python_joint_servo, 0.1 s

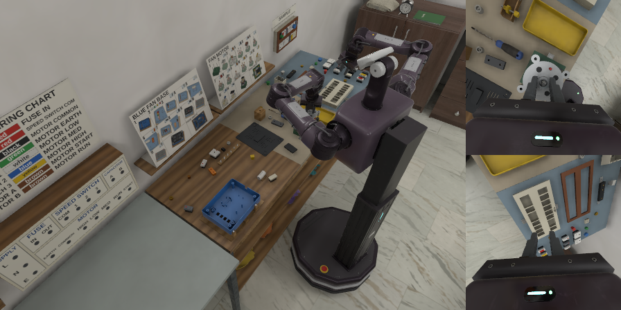R joints 128 74 -127 97 -76 -6 21, 516 -476 238, 30 -16 -94, 95 1 30, 24. L joints 100 -2 -104 86 -63 2 126, 455 -143 166, 15 -21 -97, -81 -59 1, 24. Torso joints 760. Base. Camera -436 1002 1440, 54 -37 -76, -61 -79 -6
right.servo_j([2.237, 1.296, -2.218, 1.693, -1.320, -0.098, 0.367])
right.gripper.move(0.024)
left.servo_j([1.741, -0.034, -1.823, 1.509, -1.102, 0.035, 2.198])
left.gripper.move(0.024)
torso.move(0.760)
base.move(0.000, 0.000, 0.000)

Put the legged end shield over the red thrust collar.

left.servo_j([1.732, -0.036, -1.829, 1.505, -1.097, 0.030, 2.193])
left.gripper.move(0.000)
